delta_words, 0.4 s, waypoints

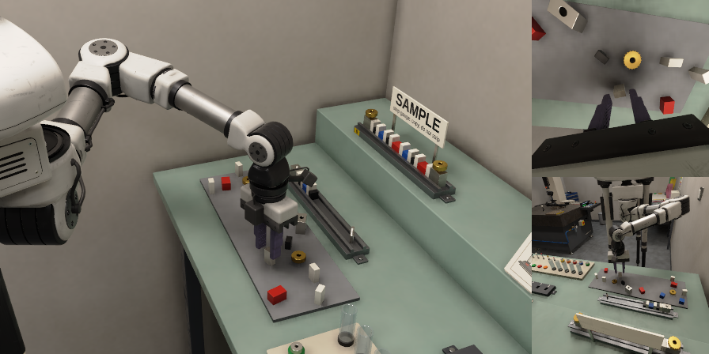R 12 701 895, 0 100 0, 65 0 -76, 32. Base. Camera 751, 1 52 85, 100 -1 0

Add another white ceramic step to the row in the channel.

R left 1 down 17 B500500500
